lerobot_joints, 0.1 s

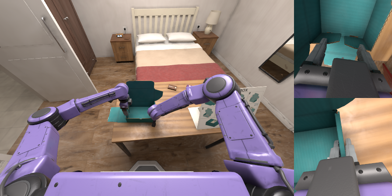R joints 102 6 38 99 -112 -58 129, 528 -66 34, 55 -7 -83, 2 -99 10, 16. L joints 70 39 94 93 -76 -99 -7, 513 148 84, 1 0 -100, -100 4 -1, 77. Torso joints 787. Base. Head 0 52. Camera 120 -2 717, 62 0 -79, 0 -100 0
{"right_j1.pos": 102.4, "right_j2.pos": 6.1, "right_j3.pos": 38.5, "right_j4.pos": 98.6, "right_j5.pos": -111.8, "right_j6.pos": -58.4, "right_j7.pos": 129.3, "right_grip.pos": 17, "left_j1.pos": 70.2, "left_j2.pos": 38.6, "left_j3.pos": 94.0, "left_j4.pos": 93.1, "left_j5.pos": -75.9, "left_j6.pos": -98.6, "left_j7.pos": -7.2, "left_grip.pos": 82, "t1.pos": 787.0, "forward.pos": 0.0, "left.pos": 0.0, "turn_left.pos": 0.0, "pan.pos": -0.1, "tilt.pos": 52.0}

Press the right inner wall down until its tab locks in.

{"right_j1.pos": 99.7, "right_j2.pos": 4.2, "right_j3.pos": 37.7, "right_j4.pos": 94.5, "right_j5.pos": -110.3, "right_j6.pos": -58.2, "right_j7.pos": 127.8, "right_grip.pos": 14, "left_j1.pos": 68.9, "left_j2.pos": 38.1, "left_j3.pos": 93.6, "left_j4.pos": 91.5, "left_j5.pos": -77.3, "left_j6.pos": -97.3, "left_j7.pos": -8.8, "left_grip.pos": 83, "t1.pos": 785.7, "forward.pos": 0.0, "left.pos": 0.0, "turn_left.pos": 0.0, "pan.pos": 0.0, "tilt.pos": 52.0}
